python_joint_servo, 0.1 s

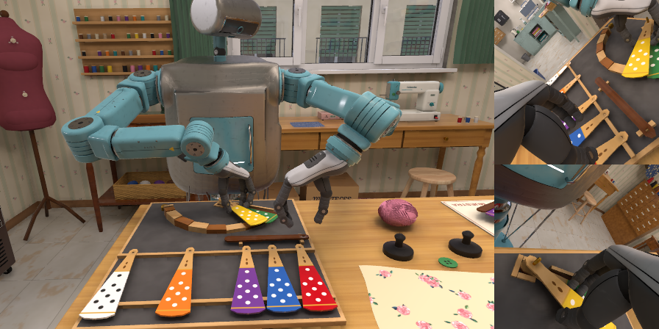R joints 81 19 -84 104 95 -64 -50, 366 42 33, 6 4 -100, -60 80 0, 29, tips 16 23 125, 22 66 125, 4 67 126. L joints 85 36 -66 72 104 -79 -59, 580 173 105, 1 0 -100, 0 100 0, 41, tips 15 -19 124, 21 -75 125, 4 -75 125. Torso joints 226. Base. Camera 1112 49 385, -95 3 -30, 3 100 -1
right.servo_j([1.413, 0.340, -1.474, 1.812, 1.665, -1.126, -0.880])
right.gripper.move(0.029)
right.move_thumb(0.016, 0.023, 0.125)
right.move_index(0.022, 0.066, 0.125)
right.move_middle(0.004, 0.067, 0.126)
left.servo_j([1.489, 0.632, -1.146, 1.251, 1.821, -1.384, -1.033])
left.gripper.move(0.041)
left.move_thumb(0.015, -0.019, 0.124)
left.move_index(0.021, -0.075, 0.125)
left.move_middle(0.004, -0.075, 0.125)
torso.move(0.226)
base.move(0.000, 0.000, 0.000)

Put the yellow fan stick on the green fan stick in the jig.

right.gripper.move(0.031)
right.move_thumb(0.016, 0.022, 0.125)
right.move_index(0.022, 0.068, 0.125)
right.move_middle(0.004, 0.069, 0.126)
left.gripper.move(0.042)
left.move_middle(0.004, -0.076, 0.125)
